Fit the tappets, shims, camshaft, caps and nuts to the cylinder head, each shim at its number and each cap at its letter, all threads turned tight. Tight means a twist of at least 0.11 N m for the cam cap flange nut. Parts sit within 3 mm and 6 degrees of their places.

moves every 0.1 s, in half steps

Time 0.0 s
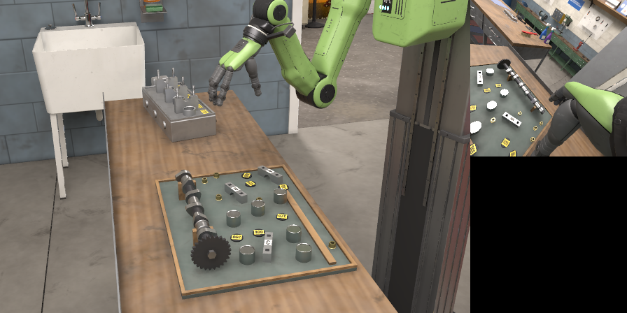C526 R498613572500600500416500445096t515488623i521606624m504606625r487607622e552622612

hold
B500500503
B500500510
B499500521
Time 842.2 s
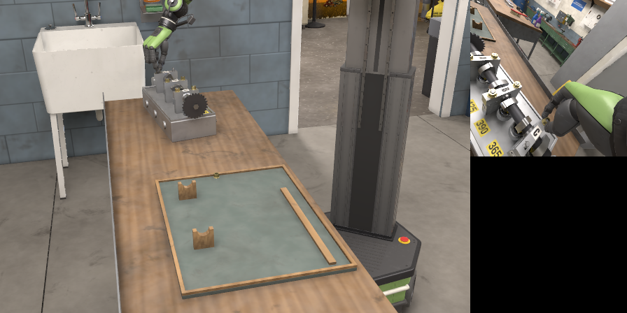C526 R430635714500600499427499431000t508537624i523555626m507545570r490542562e493536757

Rt508507498i496495498
Rt509507497i496494497
Ri496493497
Rt508508497
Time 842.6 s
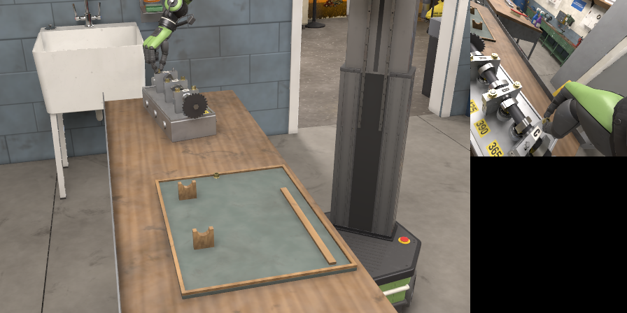C526 R430635714500600499427499431002t513535624i517558626m507545570r490542562e493536756

hold
Rt504500500i499501500
Rt503497500i499503500
Rt502496500i499504500
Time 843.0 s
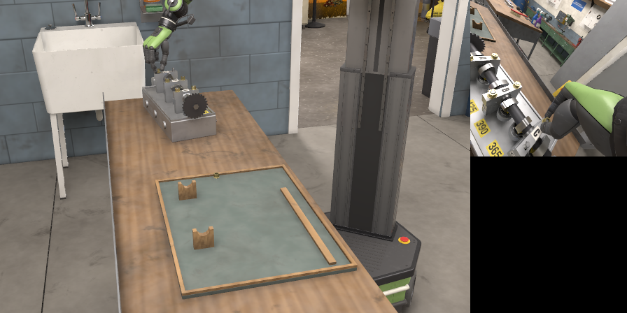C526 R430635714500600499427499431005t517533624i516561626m507545570r490542562e493536756

Rt498496500i502503500
Rt493499500i507500500
Rt489503500i511497500
Rt489505500i510495500
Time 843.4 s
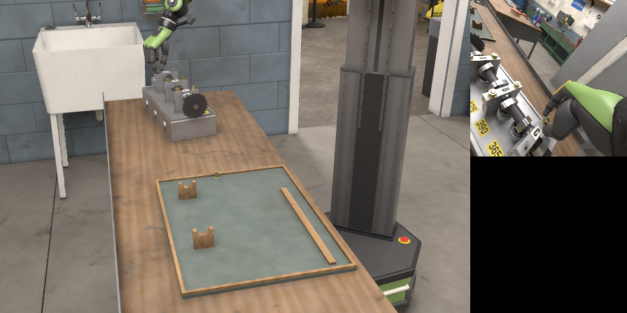C526 R430635714500600499427499431007t511532624i522562626m507545570r490542562e493537757

Rt495506499i505494499
Rt502508499i499492498
Rt506509499i495491498
Rt508507500
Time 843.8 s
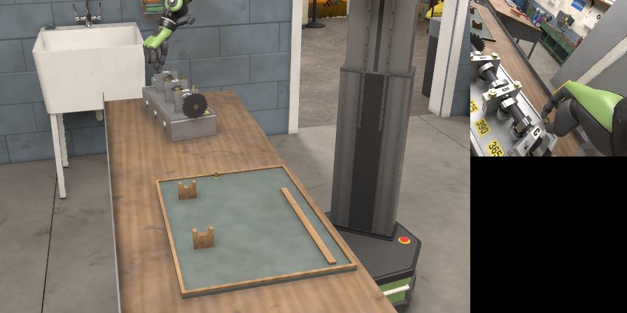C526 R430635715500600499427499431000t507538624i525554625m507545570r490542562e493536757

hold
Rt507506499i497496498
Rt508506498i497496498
Ri496496498
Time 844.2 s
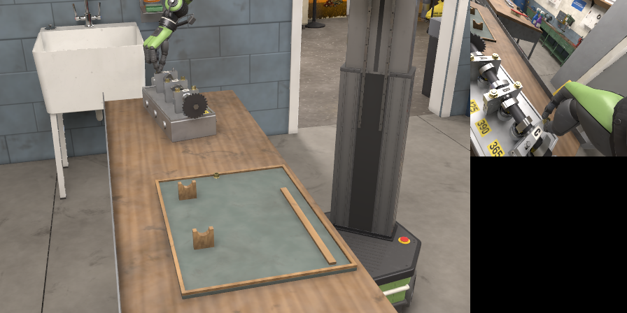C526 R431635714500600499428499431000t511537625i522554625m507545570r490542562e493536757

R499500502500500500500t507507497i496496498
Rt506507497
Rt506507497i497495498
hold
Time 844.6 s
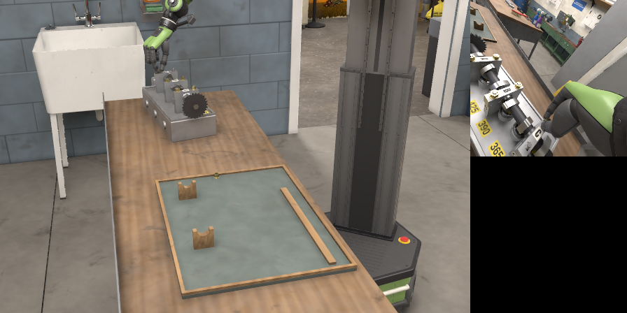C526 R431635714500600499428499431000t516537624i518556625m507545570r490542562e493537756

Rt501498500i498502500
Rt500496500i499504500
Rt500493500i499506500
Rt498495500
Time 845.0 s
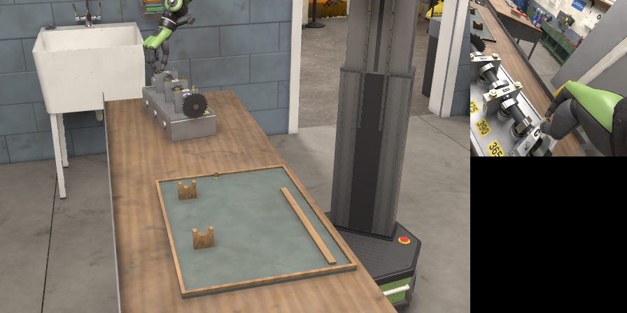C526 R430635714500600499428499431006t518533624i516562626m507545570r490542562e493537757

Rt494497500i504502500
Rt489502500i509498500
Rt488505500i511495500
Rt492506500i507494500
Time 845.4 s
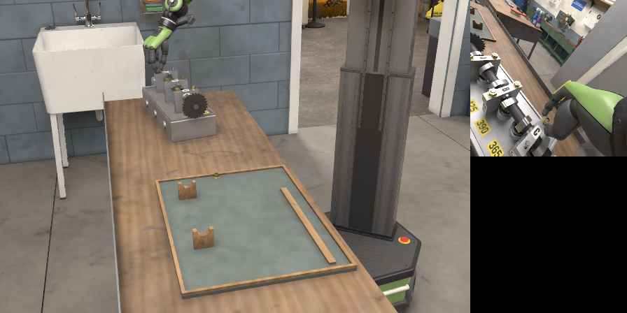C526 R430635715500600499428499431004t506534624i526560626m507545570r490542562e493537757

Rt499507500i501493499
Rt505509499i497491498
Rt507509499i495491498
Rt507505499i496494498
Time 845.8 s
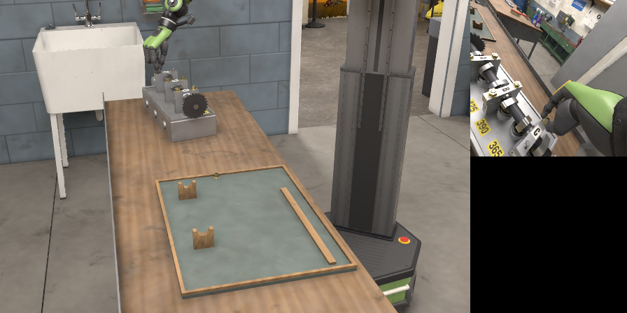C526 R430635714500600499428499431000t507539624i524555626m507545570r490542562e493537757

Rt507505499
Rt508505499i497495498
Ri497494498
Rt509506498i496494497
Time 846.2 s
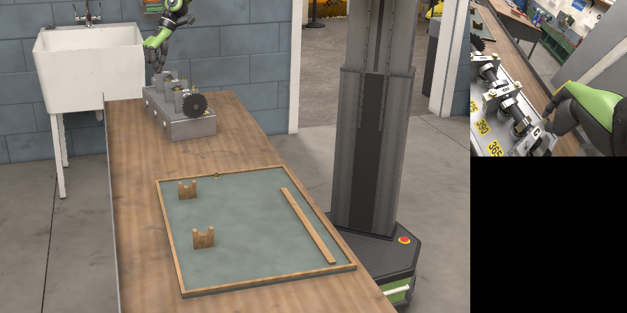C526 R430635714500600499428499431000t508538624i522557626m507545570r490542562e493537757

Rt509506498i496493497
Rt509507497i496492497
Rt509508497
hold
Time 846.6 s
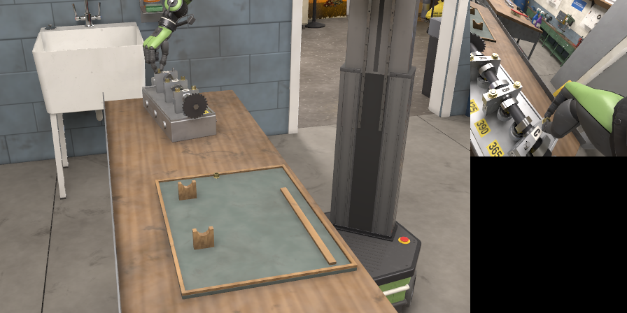C526 R430635714500600499428499431002t514536624i516559626m507545570r490542562e493537757

Rt504498500i499500500
Rt502495500i499503500
Rt501495500i500503499
Rt497497500i503502499
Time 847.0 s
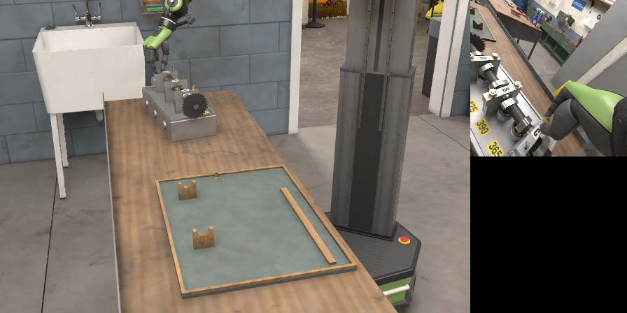C526 R430635714500600499428499431007t517532624i515562626m507545570r490542562e493537757

Rt492500500i508500500
Rt488504500i511496500
Rt489505500i509495500
Rt496507500i504493499
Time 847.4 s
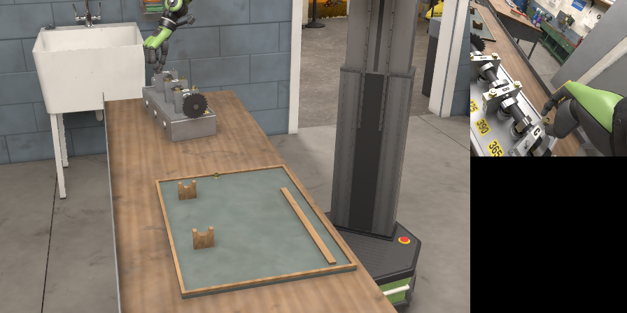C526 R430635715500600499428499431002t505535624i527559626m507545570r490542562e493537757

Rt503508499i498492498
Rt507509499i495490498
Rt508506499i496494498
Ri497495499
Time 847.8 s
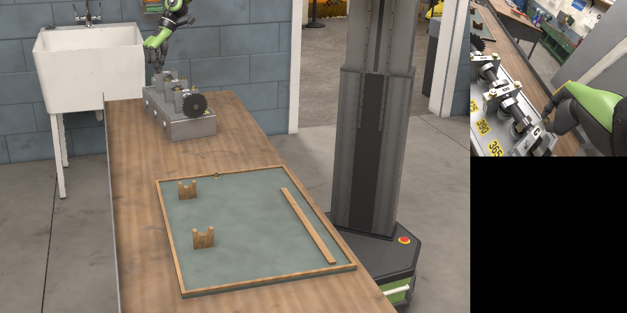C526 R431635715500600499428499431000t507538624i524554625m507545570r490542562e493537757

Rt507505499i497495498
Rt508506498i497495498
Rt508506498i496495498
Rt509507497i496495497
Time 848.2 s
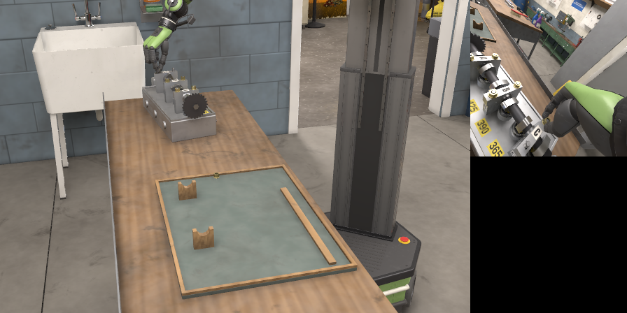C526 R431635714500600499428499431000t509536624i522556626m507545570r490542562e493537757

Rt509507497i496494497
Rt508508497i497493497
hold
Rt502500500i498500500
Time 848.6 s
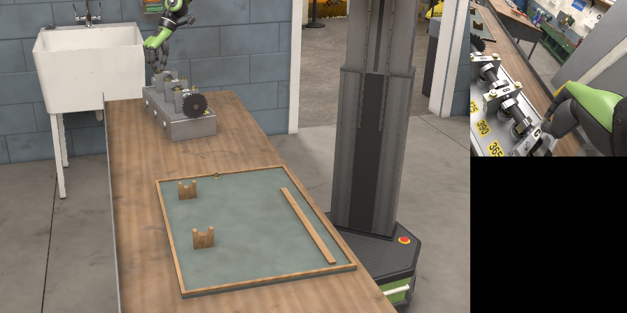C526 R431635714500600499428499431002t516535624i516559626m507545570r490542562e493537757

Rt501497500i499503500
Rt501495500i499504500
Rt498496500i501503500
Rt494498500i506501500
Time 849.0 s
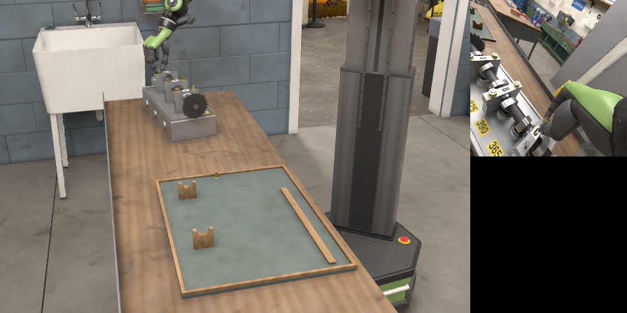C526 R430635715500600499428499431008t517531624i516562626m507545570r490542562e493537757

Rt489502500i510498500
Rt489505500i511495500
Rt493507500i506494500
Rt500508500i500492499
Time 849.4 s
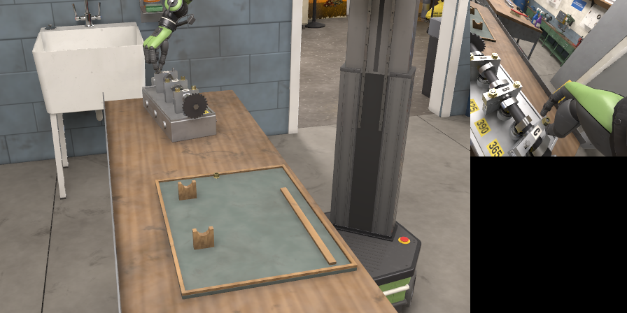C526 R430635715500600499428499431001t505536624i527558626m507545570r490542562e493537757

Rt506509499i496491498
Rt507509498i495491497
Rt508506499i497495498
Rt507505499i497495498
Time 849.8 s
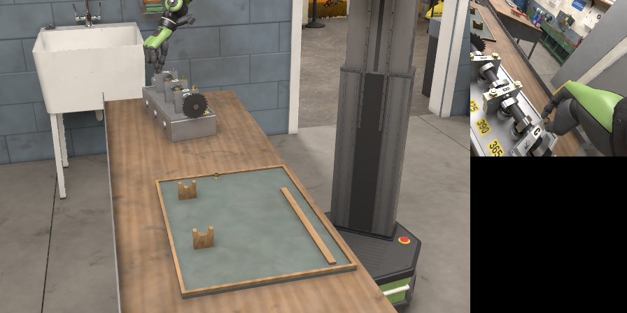C526 R431635715500600499428499431000t507538624i524554625m507545570r490542562e493537757

Rt508505498i497496498
Rt507506498i496495498
Rt506506498i496495498
Rt506507498i496495498
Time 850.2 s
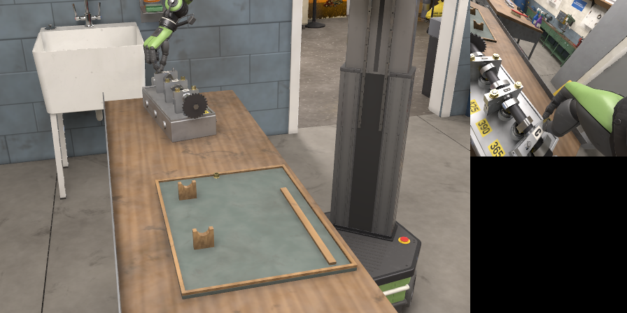C526 R431635714500600499428499431000t512537624i520555625m507545570r490542562e493537757

Rt506507497
Ri498494498
Rt504507497
Rt500496500i498503500
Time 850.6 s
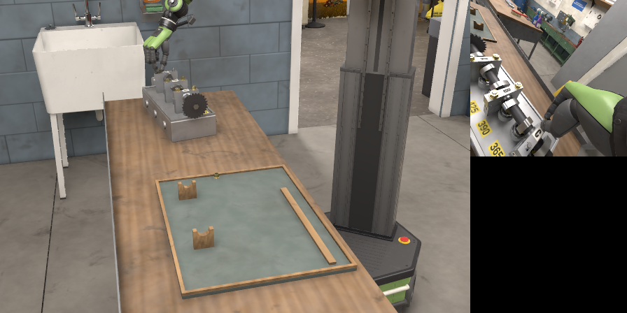C526 R431635714500600499428499431000t518538623i516557626m507545570r490542562e493537756

Rt500493500i499506500
Rt498493501
Rt495496500i504503499
Rt490500500i508499500
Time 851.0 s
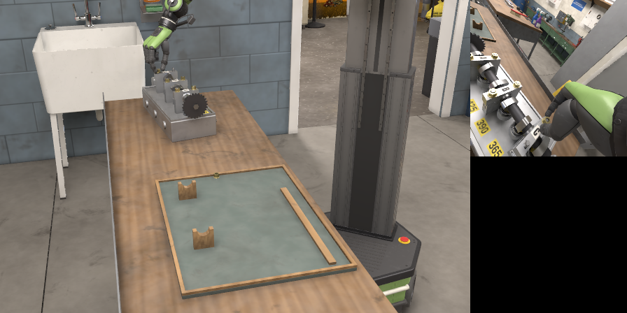C526 R430635715500600499428499431008t516531624i516563626m507545570r490542562e493537757

Rt488504500i511496500
Rt491506500i508494500
Rt497507500i502493499
Rt504509499i497491498
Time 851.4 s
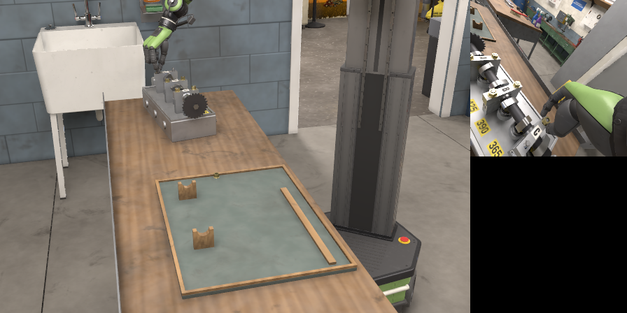C526 R430635715500600499427499431000t505536624i527557625m507545570r490542562e493537757

Rt507509499i495491498
Rt507506499i496494498
Rt507505499
Ri497495498
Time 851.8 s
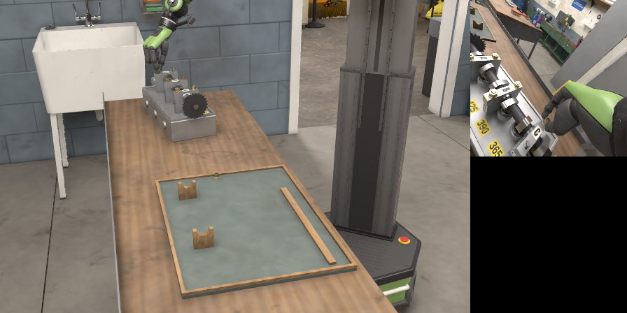C526 R431635714500600499428499431000t507538624i523555625m507545570r490542562e493537757

R500500500t508505498
Rt508506498i496494498
Rt509506497i496494497
Rt508507497i496493497
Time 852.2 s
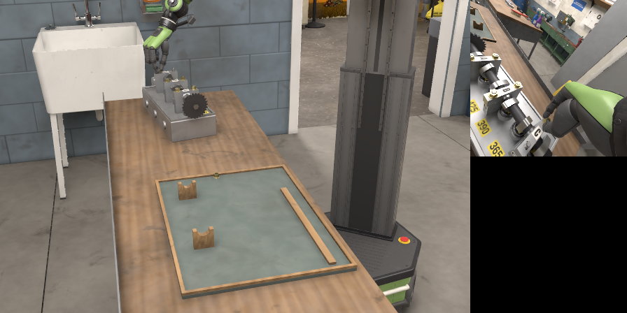C526 R431635714500600499428499431000t513536624i519557626m507545570r490542562e493537757

hold
Rt505508498
Rt501498500i498501500
Rt501495500i499504500
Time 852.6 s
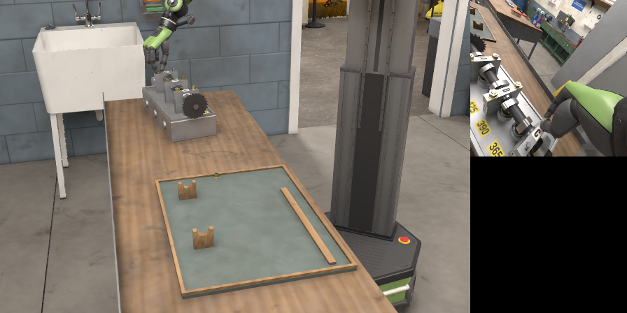C526 R431635714500600499428499431002t518536624i516559626m507545570r490542562e493537757

Rt500494500i499505500
Rt497496500i502503500
Rt492499500i507500500
Rt488503500i510497500
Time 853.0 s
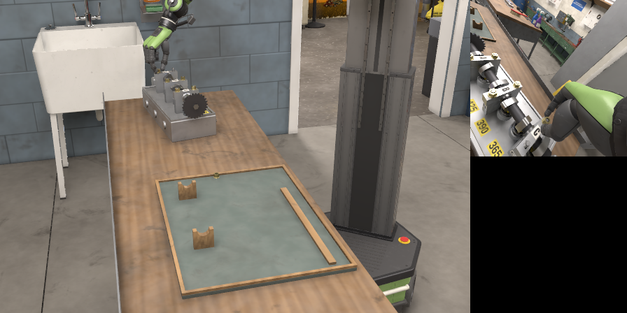C526 R430635715500600499428499431008t513531624i520562626m507545570r490542562e493537757

Rt489505500i510495500
Rt494506500i504494499
Rt501508500i499492499
Rt506509499i495490498
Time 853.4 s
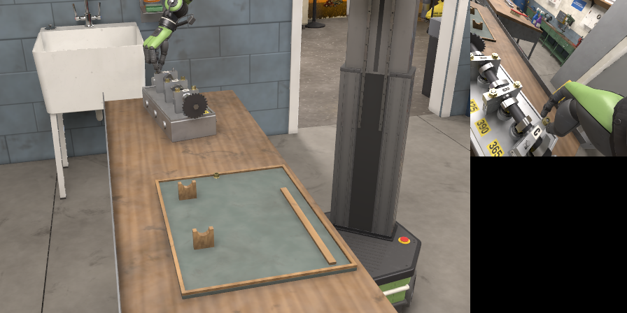C526 R430635715500600499428499431000t506538624i526555625m507545570r490542562e493537757

Rt508507499
Rt507505499i497495498
Rt507505499i497495498
Rt508505499
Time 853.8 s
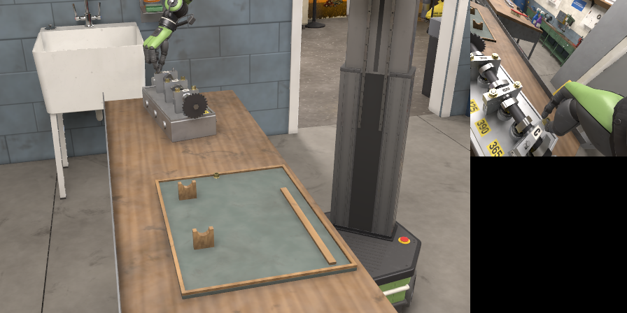C526 R431635714500600499428499431000t507538624i523555626m507545570r490542562e493537757

Rt508505498i496495497
Rt509506498i496494497
Rt509507497i496493497
Rt509507497i497492497
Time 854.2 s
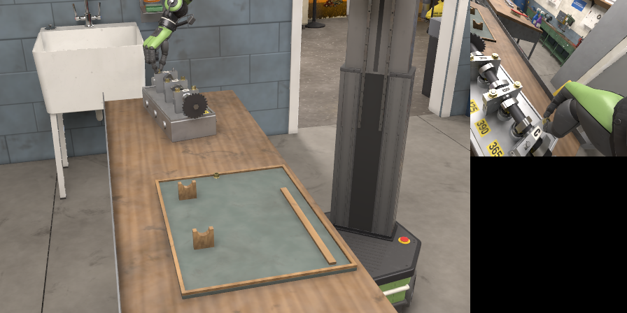C526 R430635714500600499428499431001t511536624i518558626m507545570r490542562e493537757

hold
Rt505500500i498500500
Rt503497500i499502500
Rt503495500i499504500
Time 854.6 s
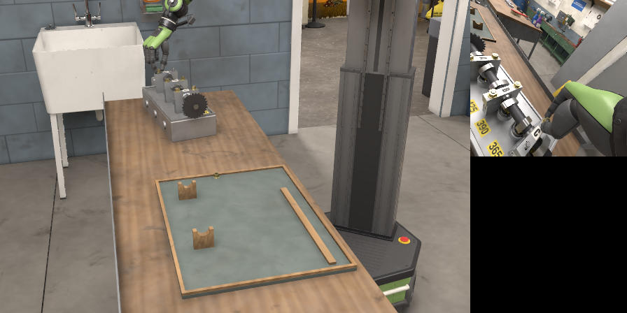C526 R430635714500600499428499431004t516534624i516561626m507545570r490542562e493537757

Rt500496500i500503499
Rt495498500i505501499
Rt489502500i509498500
Rt488505500i511495500
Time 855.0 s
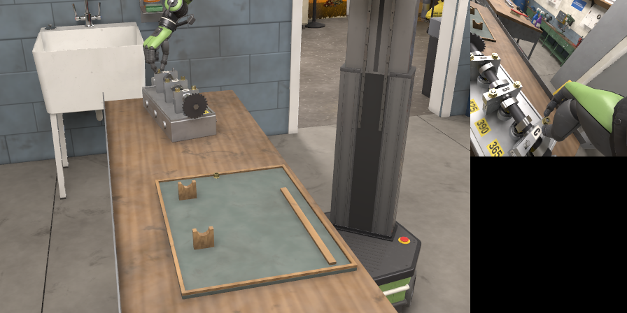C526 R430635715500600499428499431008t512531624i520562625m507545570r490542562e493537757

Rt492506500i507494500
Rt499507500i501493499
Rt505509499i497492498
Rt507509499i495491498
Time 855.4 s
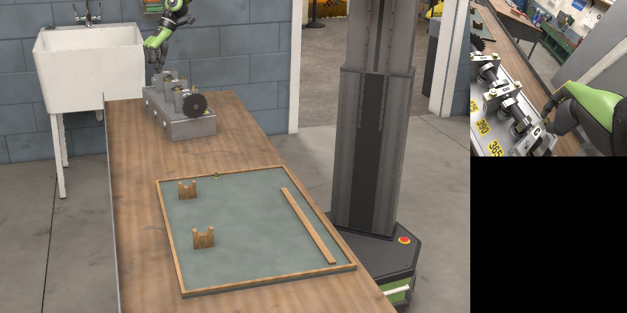C526 R431635715500600499428499431000t506538624i525554625m507545570r490542562e493537757

Rt508506499i497495499
Ri497495499
Rt508505498i497495498
Rt508506498i497495498
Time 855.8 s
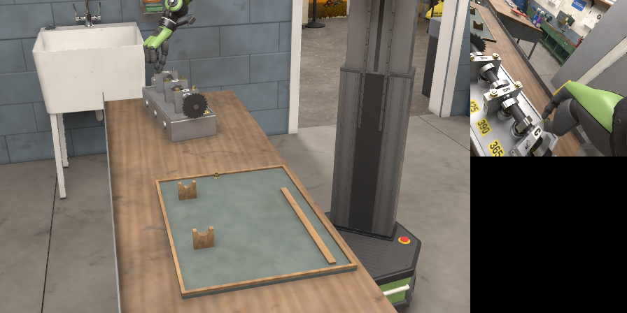C526 R431635714500600499428499431000t511537624i522554625m507545570r490542562e493537757

Rt506506497i496496497
Rt506507498i496496498
Rt506507497i496495498
hold
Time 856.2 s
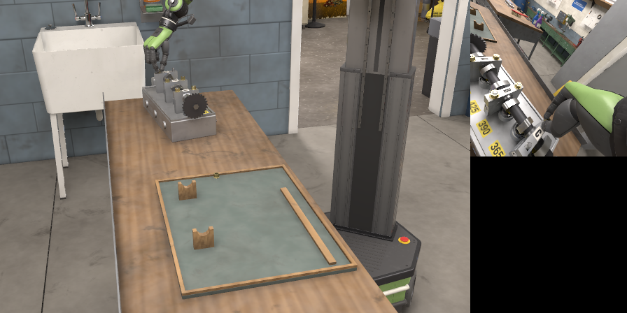C526 R431635714500600499428499431000t516537624i517556625m507545570r490542562e493537756

Rt504507497
Rt500497500i499503500
Rt500493501i499506500
Rt499493501i499506500
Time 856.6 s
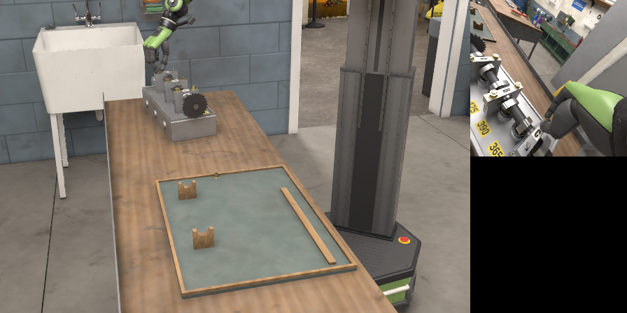C526 R431635714500600499428499431004t518534624i516560626m507545570r490542562e493536756

Rt495495500i502504500
Rt491499500i508500500
Rt488503500i511496500
Rt490505500i510495500
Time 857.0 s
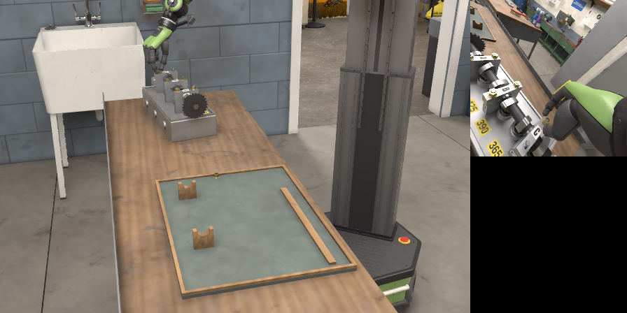C526 R430635715500600499427499431006t508532624i525561626m507545570r490542562e493537757

Rt496507500i504493500
Rt503509499i498492498
Rt507510499i495490498
Rt507506499i495493498
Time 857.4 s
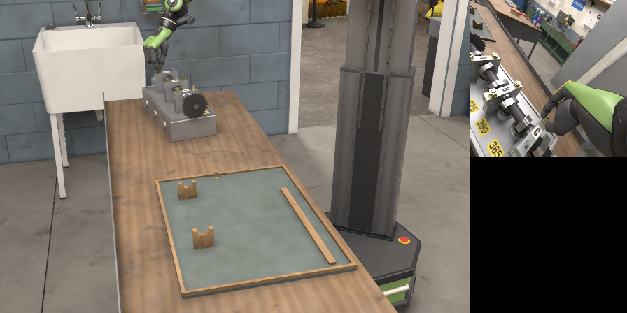C526 R431635715500600499428499431000t507539624i525554625m507545570r490542562e493537757

Rt507505499
Ri497496498
Rt507505499i497496498
Rt507506498i496495498
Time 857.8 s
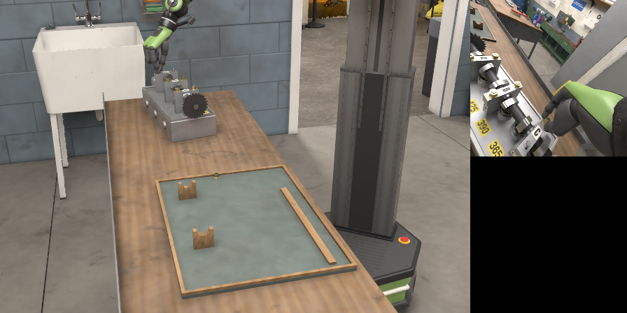C526 R431635714500600499428499431000t509537624i523555626m507545570r490542562e493537757

Rt508506497
Rt508507497i496494497
hold
Rt505508497
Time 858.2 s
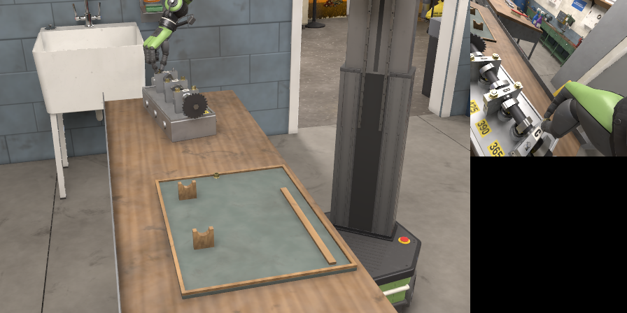C526 R431635714500600499428499431000t516536624i517558626m507545570r490542562e493537757

Rt501499500i498501500
Rt500495500i498503500
Rt500494500i499505500
Rt498495500i501503500
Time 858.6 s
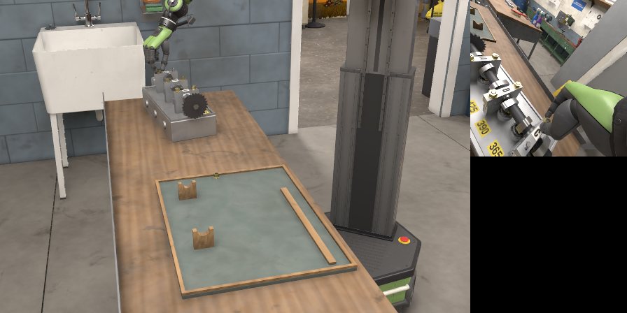C526 R431635714500600499428499431006t517532624i515562626m507545570r490542562e493537757

Rt493498500i506501500
Rt489502500i510497500
Rt488505500i510495500
Rt493506500i506494499
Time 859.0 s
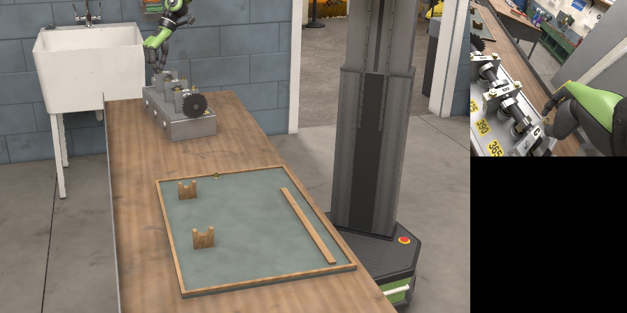C526 R430635715500600499428499431004t506534624i526559626m507545570r490542562e493537757

Rt500508500i500493499
Rt506509499i496491498
Rt507509499i495491498
Rt507505499i496494498
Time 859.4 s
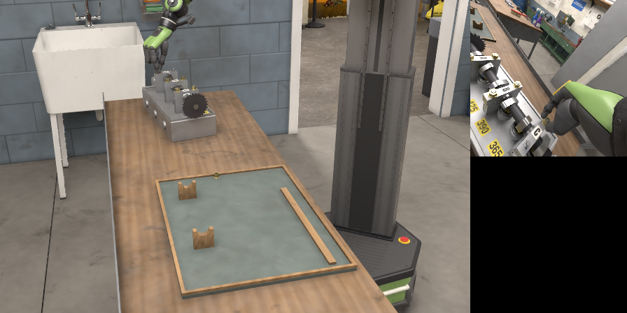C526 R431635714500600499428499431000t507539624i524554626m507545570r490542562e493537757

Rt507505499i497495498
Rt508505499i497495498
Rt509506498i497495498
Ri497494498
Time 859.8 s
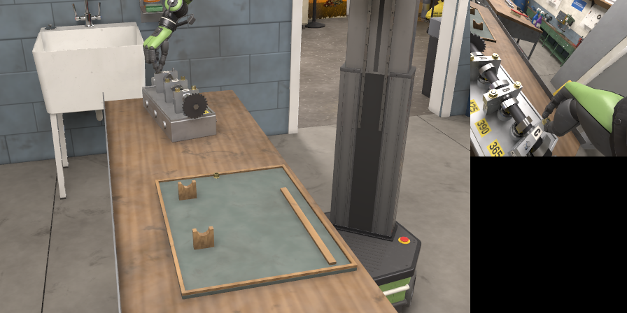C526 R431635714500600499428499431000t510537624i521556626m507545570r490542562e493537757

Rt508507497i496493497
Rt507507497i496493497
Rt506508497
hold
